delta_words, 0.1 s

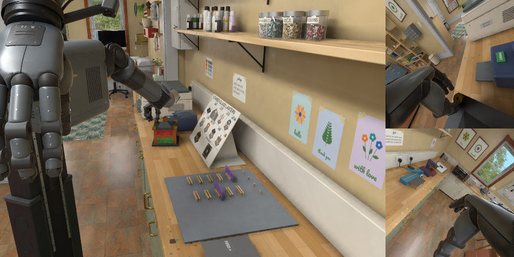R -161 131 332, -1 100 0, 19 1 -98, 96, tips 17 -13 122, 29 106 123, 6 107 125, -18 107 121. L -233 537 1736, 0 100 1, 81 0 -58, 30, tips 16 -21 124, 25 -68 124, 6 -68 124, -13 -41 66. Base. Camera 660, 0 32 95, 100 0 0

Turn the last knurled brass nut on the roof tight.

R left 1 up 1 away 1t500500500 L left 12 up 1 away 8 tipaway 0 close 15t500495499i500500500m500501500r500500499 B500500500
